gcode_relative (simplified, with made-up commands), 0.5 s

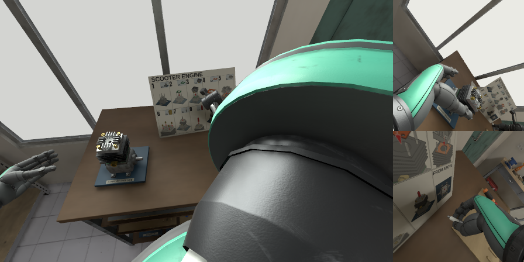R 255 -591 72, 2 5 -100, -48 -87 -5, 6, tips 15 37 124, 23 57 125, 5 60 125, -10 42 56, -22 42 51. L 564 -23 215, -23 -97 -12, -92 17 35, 96, tips 15 12 123, 21 -106 124, 4 -106 125, -13 -107 122, -28 -104 102. Base. Head -54 48. Camera 47 -65 643, 39 -55 -74, -81 -58 0

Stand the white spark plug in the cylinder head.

T1 G91 G1 X23.2 Y24.1 Z27.4 A-0.8 B-12.3 C15.9 S0.0
